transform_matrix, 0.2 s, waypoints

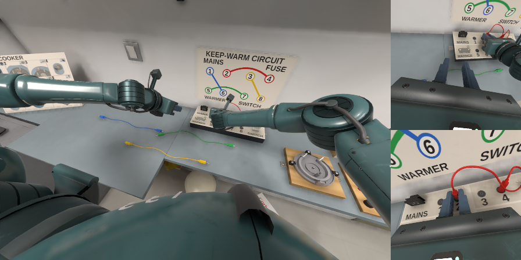R 662 49 972, 87 0 -49, 0 -100 0, 13. L 491 236 1081, 72 -19 -67, -26 -97 0, 30. Base. Head 18 47. Camera 105 25 1408, 65 21 -73, 31 -95 0
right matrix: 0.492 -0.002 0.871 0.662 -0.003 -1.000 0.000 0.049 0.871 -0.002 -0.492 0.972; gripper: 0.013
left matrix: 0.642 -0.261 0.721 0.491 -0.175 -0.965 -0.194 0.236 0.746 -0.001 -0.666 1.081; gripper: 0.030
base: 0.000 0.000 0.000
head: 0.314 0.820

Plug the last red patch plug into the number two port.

right matrix: 0.491 -0.002 0.871 0.662 -0.003 -1.000 0.000 0.049 0.871 -0.002 -0.491 0.965; gripper: 0.000
left matrix: 0.642 -0.261 0.720 0.491 -0.175 -0.965 -0.194 0.236 0.746 -0.001 -0.666 1.080
head: 0.311 0.818
